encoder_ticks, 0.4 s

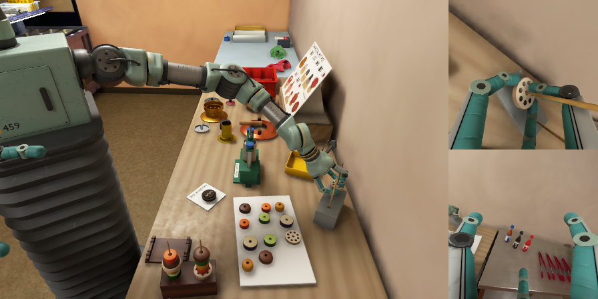R joints 47 20 -23 135 70 -83 140, 499 -10 506, 63 77 -7, 76 -63 -14, 142, tips 0 -82 147, 71 41 147, -71 41 147. L joints 31 76 -60 57 67 -31 -132, 420 803 96, 42 49 -76, 67 40 63, 31, tips 0 19 142, 27 2 142, -25 5 140. Torso joints 478. Base. Camera 886 129 764, -73 38 -57, 47 88 -2
2579,2272,1786,3587,2846,1103,3641,142,0,-82,147,71,41,147,-71,41,147,2397,2913,1364,2697,2805,1694,540,31,0,19,142,27,2,142,-25,5,140,478,0,0,2048

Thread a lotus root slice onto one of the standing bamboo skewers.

2581,2268,1783,3585,2844,1101,3642,142,0,-82,147,71,41,147,-71,41,147,2387,2871,1354,2641,2816,1726,505,16,0,12,139,3,-2,135,-5,-3,135,478,0,0,2048
